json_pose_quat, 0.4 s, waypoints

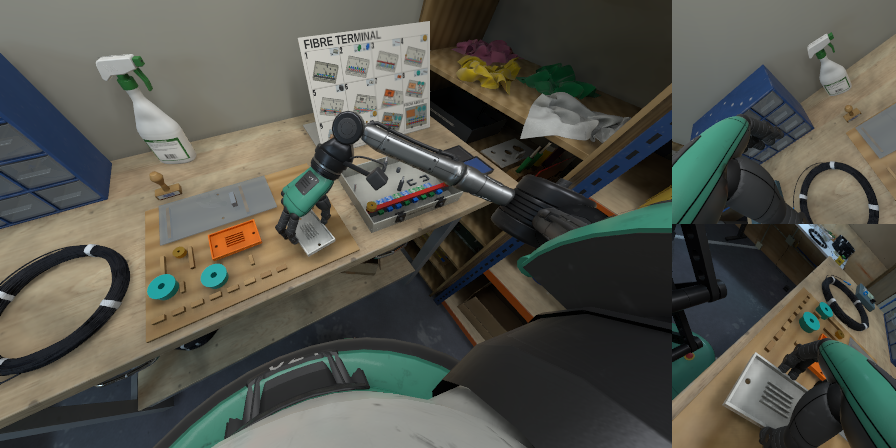R 371 -55 956, -1 1 -100, -30 96 1, 63, tips 15 8 124, 24 85 125, 6 85 125, -10 43 56, -22 42 51. L 361 378 1301, 0 -1 -100, -99 -16 0, 96, tips 15 12 123, 21 -106 124, 4 -106 125, -13 -107 122, -28 -104 102. Base. Head -18 52. Camera 95 -22 1363, 54 -19 -82, -30 -95 2
{"right": {"position": [0.371, -0.055, 0.956], "rotation": [0.002, 0.149, -0.989, -0.005], "gripper": 0.063, "thumb": [0.015, 0.008, 0.124], "index": [0.024, 0.085, 0.125], "middle": [0.006, 0.085, 0.125], "ring": [-0.010, 0.043, 0.056], "little": [-0.022, 0.042, 0.051]}, "left": {"position": [0.361, 0.378, 1.301], "rotation": [0.002, 0.763, -0.647, 0.003], "gripper": 0.096, "thumb": [0.015, 0.012, 0.123], "index": [0.021, -0.106, 0.124], "middle": [0.004, -0.106, 0.125], "ring": [-0.013, -0.107, 0.122], "little": [-0.028, -0.104, 0.102]}, "base": [0.000, 0.000, 0.000], "head": [-0.307, 0.906]}

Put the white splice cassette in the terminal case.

{"right": {"position": [0.390, -0.086, 0.976], "rotation": [0.001, 0.015, -1.000, -0.006], "gripper": 0.048, "thumb": [0.016, 0.028, 0.122], "index": [0.023, 0.075, 0.124], "middle": [0.006, 0.074, 0.124], "ring": [-0.011, 0.043, 0.057], "little": [-0.021, 0.041, 0.051]}}
